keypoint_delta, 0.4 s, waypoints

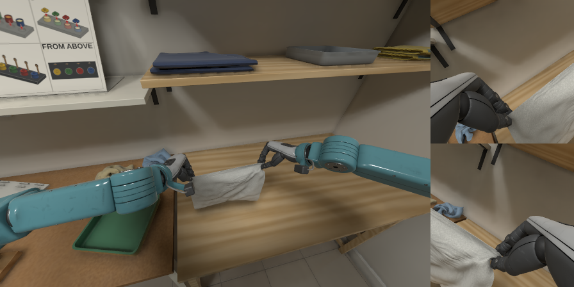R 167 377 359, -37 92 10, -33 -23 92, 0, tips 16 41 125, 22 51 126, 4 47 125. L -81 375 304, 30 92 24, 8 23 -97, 0, tips 12 -42 124, 21 -47 125, 3 -48 126. Base. Head -12 38. Camera 632, 0 62 79, 100 0 0

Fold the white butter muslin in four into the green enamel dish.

R506507469505503488501502496t501519493i497486494m501495497 L507508470501501491502502492t504483494i498510496m501507496 E499500
